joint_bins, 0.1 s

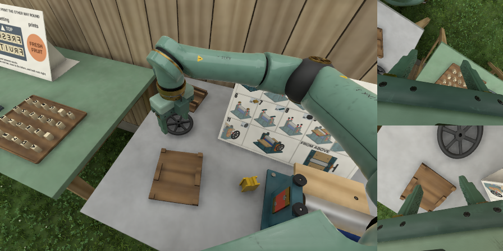R joints 82 23 -79 97 -144 118 5, 475 -73 140, 1 0 -100, 46 -89 0, 71. L joints 110 81 -81 132 150 -128 82, 339 337 291, 3 -1 -100, 29 96 0, 85. Torso joints 322. Base. Head -16 52. Camera 144 -21 551, 59 -17 -79, -28 -96 0

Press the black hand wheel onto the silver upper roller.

128 129 128 129 128 128 128 166 128 128 128 128 128 128 129 198 128 128 128 128 128 128
